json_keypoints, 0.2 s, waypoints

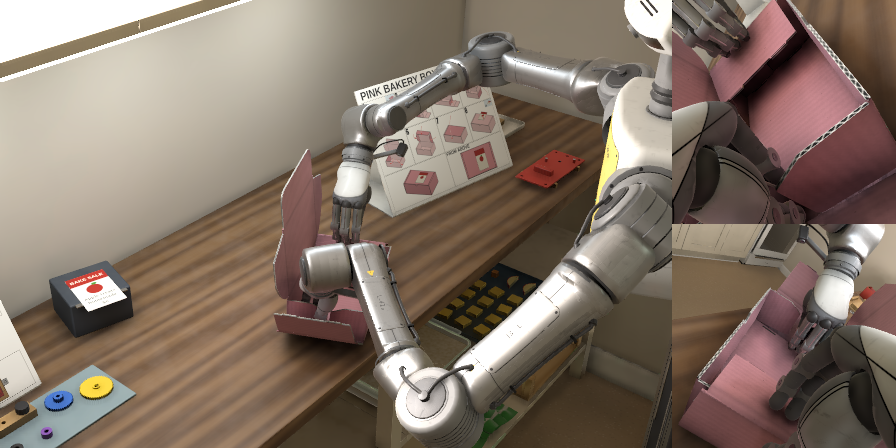R 585 -123 88, 0 9 -100, -1 100 9, 28, tips 15 29 134, 25 73 136, 7 74 136, -11 73 132. L 599 100 20, 19 3 -98, -18 98 -1, 0, tips 17 -40 134, 24 -52 135, 7 -53 133, -11 -54 131. Base. Camera 223 1409 1063, 22 -83 -52, -96 -26 2
{"right": {"points": [584.8, -133.9, 207.0, 585.1, -146.8, 85.3, 584.7, -98.6, 89.8], "thumb": [15.0, 28.7, 134.1], "index": [25.0, 72.9, 135.7], "middle": [6.7, 73.6, 135.6], "ring": [-10.9, 73.3, 131.6]}, "left": {"points": [576.6, 97.1, 137.6, 597.6, 110.1, 19.7, 601.2, 90.4, 19.9], "thumb": [16.7, -39.6, 134.1], "index": [24.1, -52.1, 135.0], "middle": [7.3, -53.1, 133.4], "ring": [-10.9, -53.7, 130.7]}, "base": [0.0, 0.0, 0.000]}

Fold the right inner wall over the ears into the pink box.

{"right": {"points": [585.0, -144.4, 194.7, 584.5, -144.9, 72.2, 582.5, -97.3, 81.7], "thumb": [14.9, 29.3, 134.3], "middle": [7.1, 73.8, 136.5], "ring": [-10.9, 73.5, 131.7]}, "left": {"points": [578.1, 98.6, 121.9, 597.7, 112.2, 3.9, 601.4, 92.5, 4.0], "thumb": [20.9, -72.7, 119.1], "index": [19.9, -34.6, 126.2], "middle": [6.2, -46.3, 130.2], "ring": [-11.7, -51.5, 129.6]}}
